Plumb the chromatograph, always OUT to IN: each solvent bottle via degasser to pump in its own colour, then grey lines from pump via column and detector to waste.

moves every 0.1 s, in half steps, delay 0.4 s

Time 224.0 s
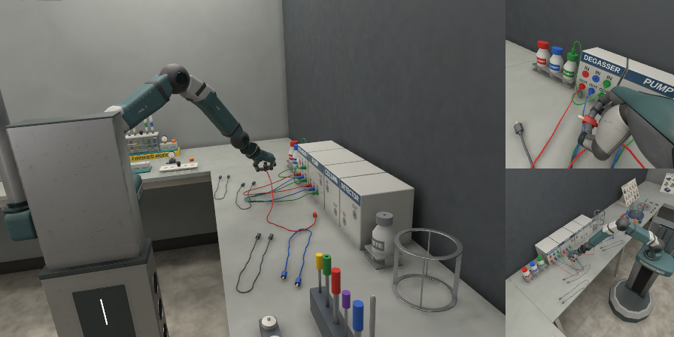C518 R500620622490591541597500524001t519535605i519557607m506545562e432512547

R467476596500486500500
R467478594500488500500
R472480579502490500500
R479484559502492500500
R488492533t503521486i505481487
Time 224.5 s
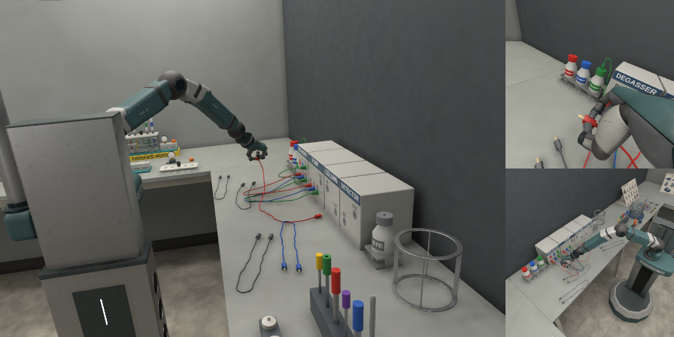C518 R492614647485591539593500536001t519535605i519557607m506545562e427519556

Rt502517489i503484490m500500499
Rt502513492i503487493m500501498
R500498500t501509495i502491495
Rm501500500
Rt500509495i502491495m500499501
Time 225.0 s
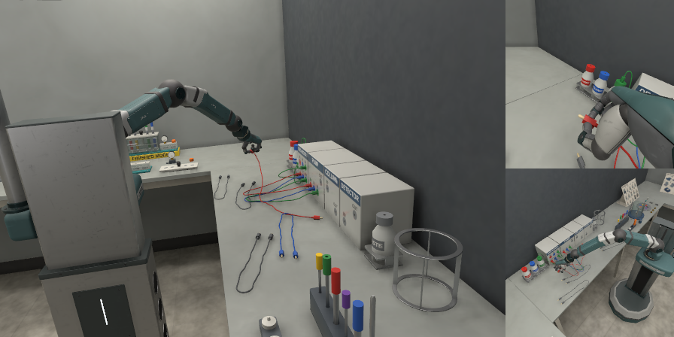C518 R487611660483591539591500541001t520535605i519557607m506545562e425525561

hold
hold
R492500481
R484500460500502500500
R476498437
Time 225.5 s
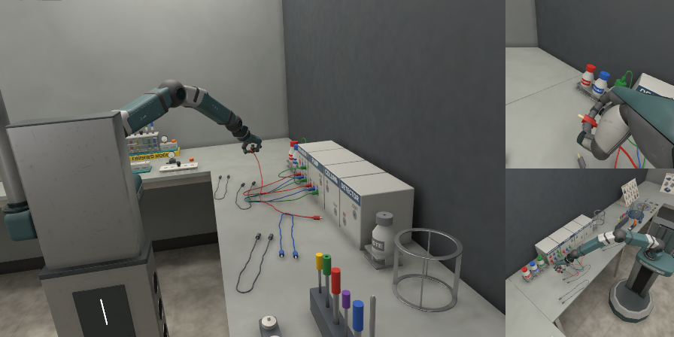C518 R487611660483591539591500541002t520535605i519558607m507545562e425524561

R469498424500504500500
R466500417t500511494i502489494m500500501
R466500415498504500500t500513493i502487493
R466500419498504500500t501515491i502485490
R467500425t502518490i502483489
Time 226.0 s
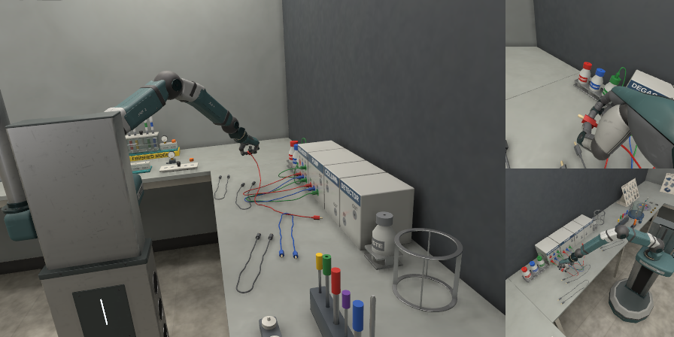C518 R483611648484590540592499540002t520535605i519558607m506545562e423513556

R475502442498504500500t502520488i503481487
R484502460t503522486i505480486
R492502479t502520488i504481488
Rt501516491i503484491m500500499
Rt501512493i503488493m500501498
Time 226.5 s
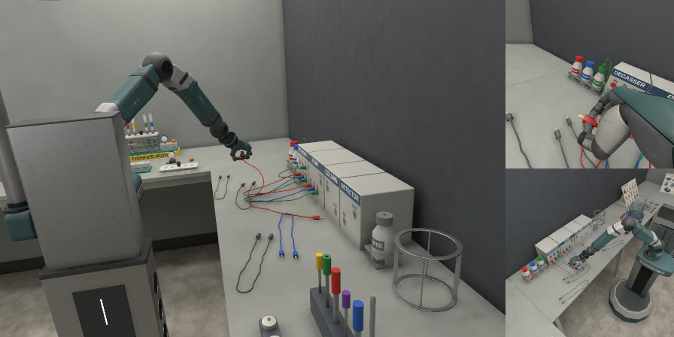C518 R475611629485590540593499537001t519535605i519557607m506545563e419500548

Rt501509495i502491495
Rm501500500
Rt500509495m500499501 B504500500
B512500500
B524500499
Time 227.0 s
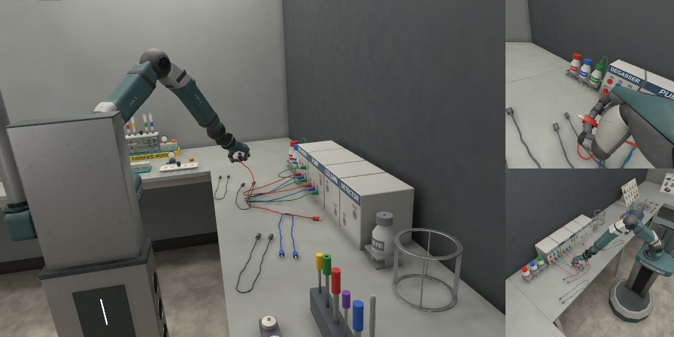C518 R474611626485591540593500536002t519535605i518557607m506546561e419499546

B534500499
B544500498
B552500498
B559500498
B564500498
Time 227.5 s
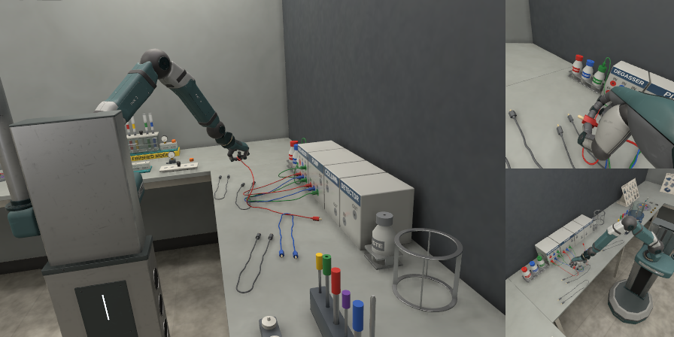C518 R473611634485591540593500536002t519535605i520558608m506545562e417499555

B568500498
B570500498
B571500498
B569500498
B566500498
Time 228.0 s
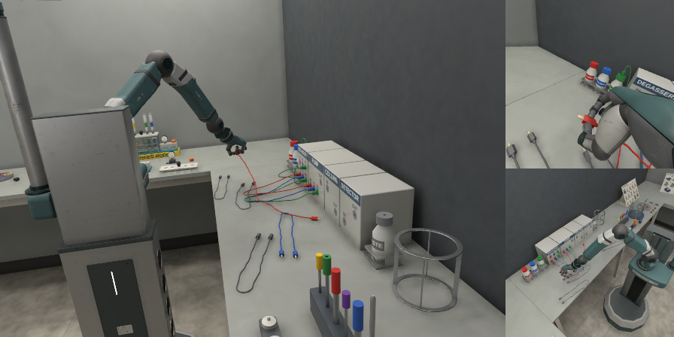C518 R468611664485591540593500535002t519535605i520558608m506545562e413499585

B561500498
B555500498
B547500498
B538500499
B528500499
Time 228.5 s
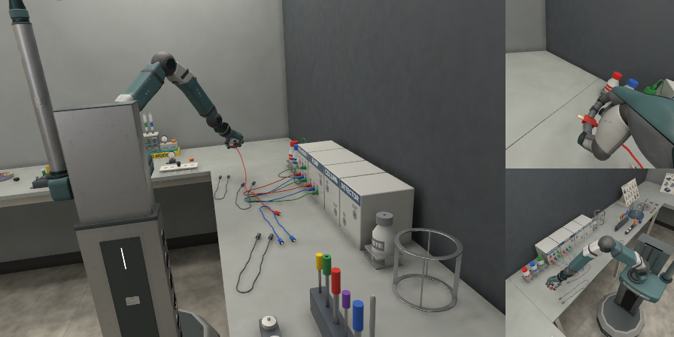C518 R464611698485591540594500535002t519535605i520558608m506545562e408499620

B517500500
hold
hold
B500500500
hold
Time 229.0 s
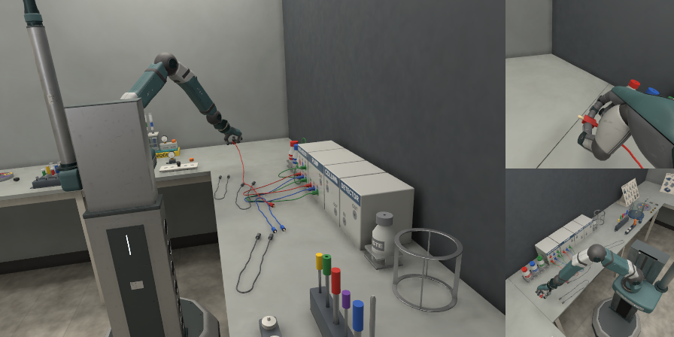C518 R462611716486591540594500534002t519535605i520558608m506545562e405499637

R500500502
R512496500497496494500
R528492497495490487500
R542490498492484479500
R550488497491480473500
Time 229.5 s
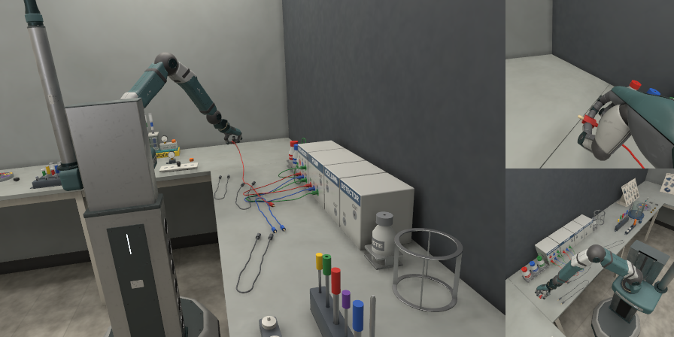C518 R462611716486591540594500534002t519535605i520558608m506545562e405499638

R556484495488480470500
R558484495488480470500t502510495i501489494m500500501
R558486497486480470500t502509495i501490494
R557486497486480470500t502512494i501488493
R556486495486480468500t501514493i501486491
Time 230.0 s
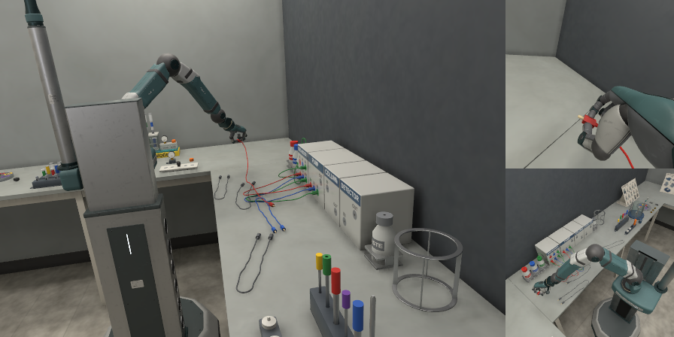C518 R473608715498595532587486548002t519535605i520558608m506545562e408501637

R556486494486482468500t501512494i500488492
R554488496484482470500t501514493i500486491
R554486496484482470500t502516491i503484490
R554488496484484468500t501514492i502487492
R554488496484484468500t502516491i503485491
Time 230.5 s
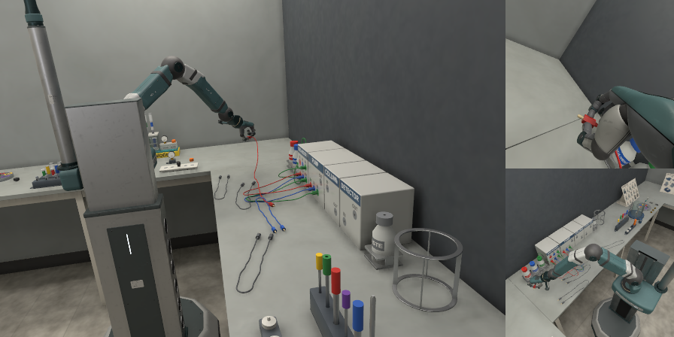C518 R488605714520596521570471565002t520535605i519557607m506545563e413504636

R554488496482484469500t501519489i504483489
R554490496482484469500t501521487i504481487
R554490496482486469500t502522486i505480486
R554492496480486471500t501519488i504482488
R554492496480486469500t502521486i505480486
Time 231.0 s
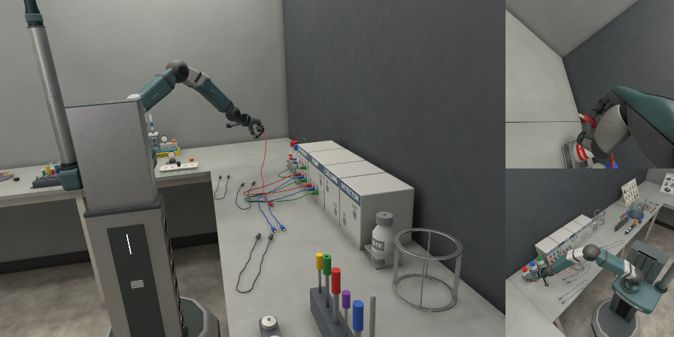C518 R503601713543589511550466579001t520535605i519557607m506545563e417508636

R552492494480488469500t501519488i504482488
R552492494480488469500t501521487i504480487
R552492496480488469500t501518489i504482489m500500499
R554494496480490469500t500514492i503486492m500501499
R554494496480490469500
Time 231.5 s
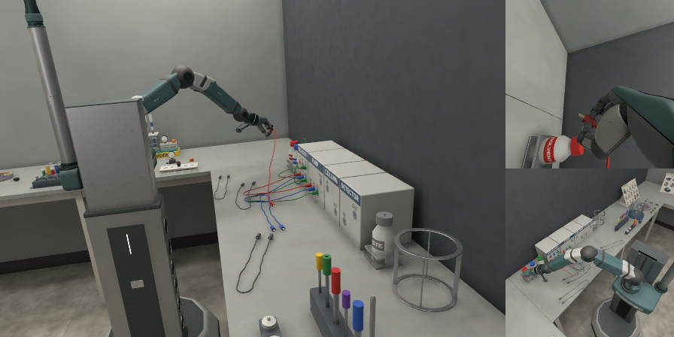C518 R518599712565576504531470590001t521535605i519557607m506545563e422515636

R554494496478490470500t500512494i503487493
R552492496478492470500t499509495i502490495
R552492496478492470500i502491495m500499500
R552496496478492470500
R548508495479494473500t500511494i502490494m500499501
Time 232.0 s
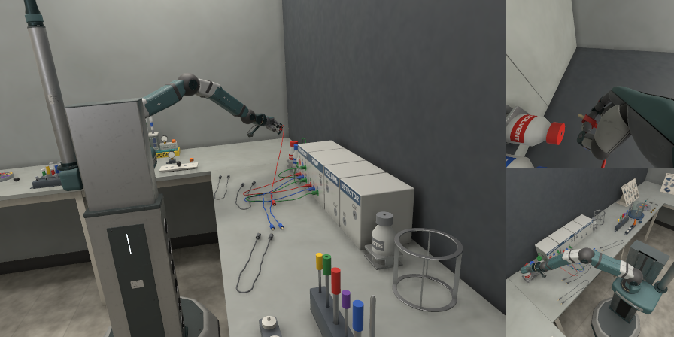C518 R533596710583556498515481597002t520535606i518557607m506546562e427524637

R538522497484496479500t500513493i502487492m500500501
R522534498489498486500
R508540500t500509496i501490495
R500528500500500498500
Rt501509495
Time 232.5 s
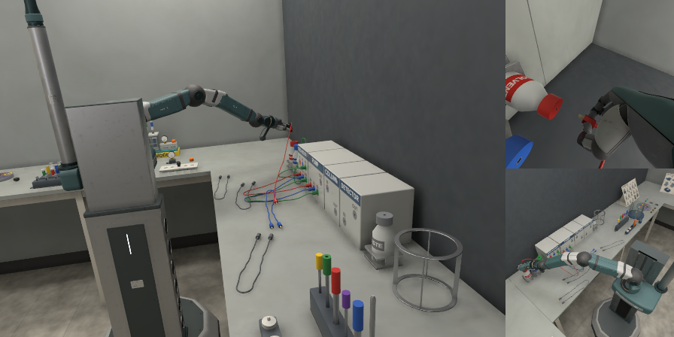C518 R546596709594534495506497600002t520535605i520557607m506545562e431537637

hold
hold
hold
hold
R503508504504500501500
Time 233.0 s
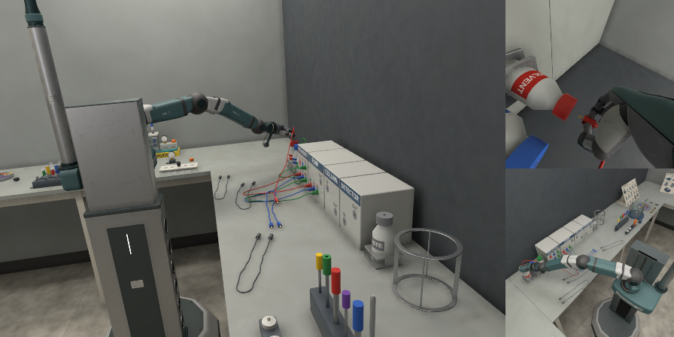C518 R547602709595531495506499600002t519534606i519557607m506545563e432543638

R503518506507502503500
R503522506
R501516504
R500512502
R498512500
hold
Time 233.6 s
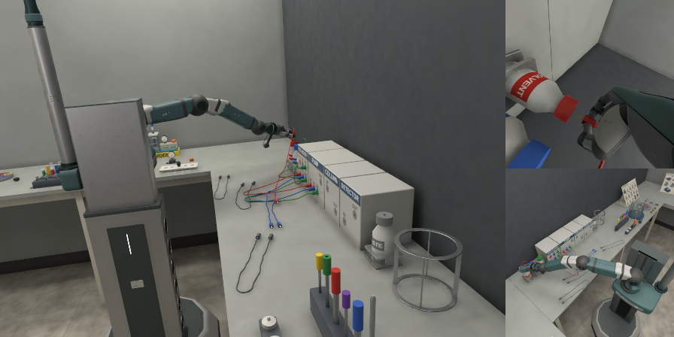C518 R548604710595532495507496600002t519534606i519557607m506545563e433546638

R500504500500500500500t501511495i501489494
Rt501513493i502487492
Rt502516491i503485491
Rt503518489i504483489
Rt503519489
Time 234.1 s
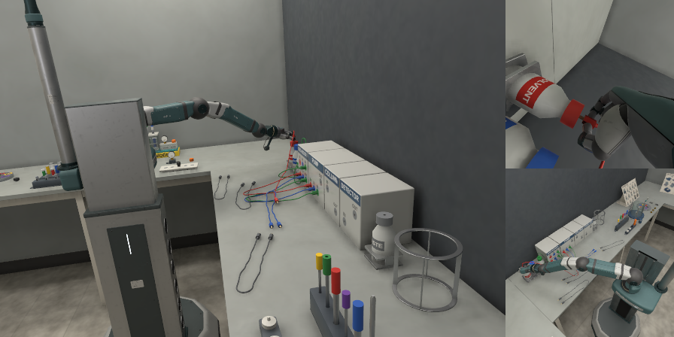C518 R548607710595532495506496600002t519534606i519557607m506545563e433548638

Rt503520488i504482488
Rt503522486i505480486
hold
hold
R500506500
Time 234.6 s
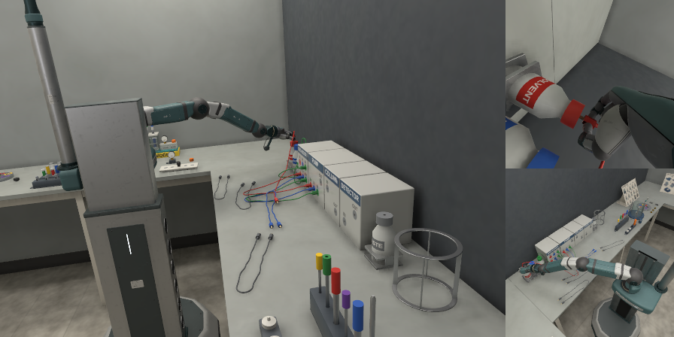C518 R548607710595532495506496600001t519535605i519557607m506545563e433549638

R500512500
R500514500
R500516500
hold
hold
R500514500
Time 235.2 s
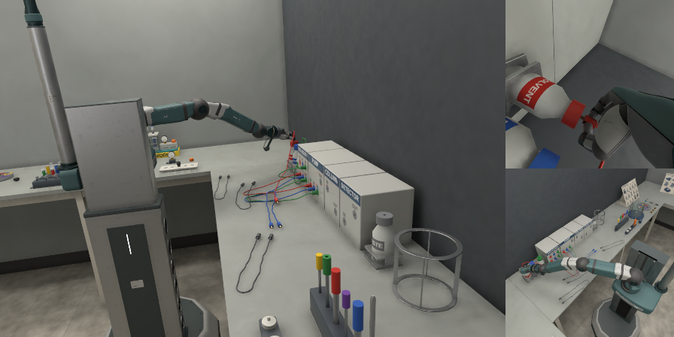C518 R548607710595532495506496600001t518535605i519557607m506545563e433549638

R502516500
hold
R500516498
hold
R498514500
